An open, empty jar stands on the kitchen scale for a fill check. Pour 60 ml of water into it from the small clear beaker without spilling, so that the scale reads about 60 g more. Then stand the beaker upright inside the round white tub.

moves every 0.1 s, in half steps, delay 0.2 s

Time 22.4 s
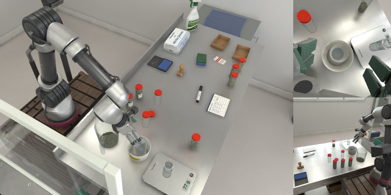C550 R500741396545588515533500406105

hold
hold
hold
hold
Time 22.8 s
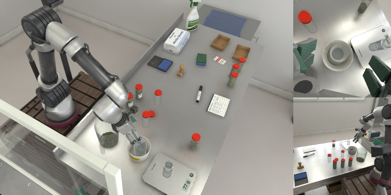C550 R499741396545588516533500406105

hold
hold
hold
hold
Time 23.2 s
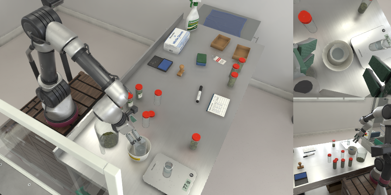C550 R499741396545588516533500406105

hold
hold
hold
hold
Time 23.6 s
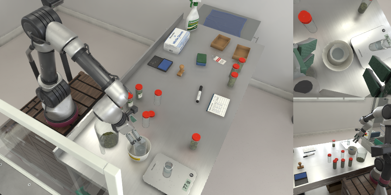C550 R499741396545588516533500406105

hold
hold
hold
hold
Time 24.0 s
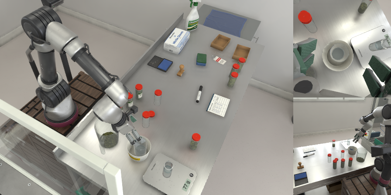C550 R499741396545588516533500406105

done
